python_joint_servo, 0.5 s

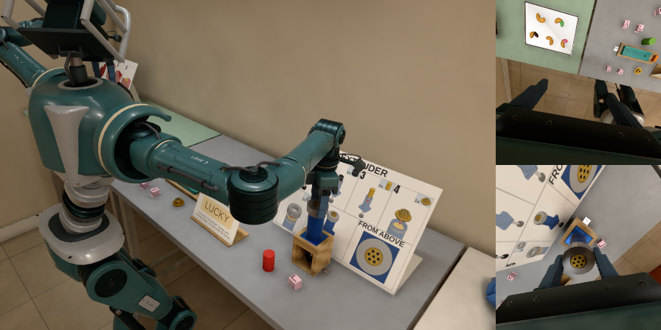R joints 93 87 -91 99 -89 93 -128, 383 -490 999, -1 1 -100, -64 -77 0, 54. L joints 35 117 -6 125 127 -101 28, 252 382 1181, 0 0 -100, 0 -100 0, 110. Torso joints 420. Base. Camera -285 -893 1546, 62 62 -49, 71 -70 1
right.servo_j([1.627, 1.510, -1.591, 1.730, -1.554, 1.614, -2.231])
right.gripper.move(0.054)
left.servo_j([0.608, 2.050, -0.113, 2.175, 2.209, -1.755, 0.490])
left.gripper.move(0.110)
torso.move(0.420)
base.move(0.000, 0.000, 0.000)

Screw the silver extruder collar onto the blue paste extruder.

right.servo_j([1.570, 1.505, -1.538, 1.729, -1.562, 1.614, -1.169])
right.gripper.move(0.045)
left.servo_j([0.603, 2.050, -0.109, 2.174, 2.210, -1.755, 0.490])
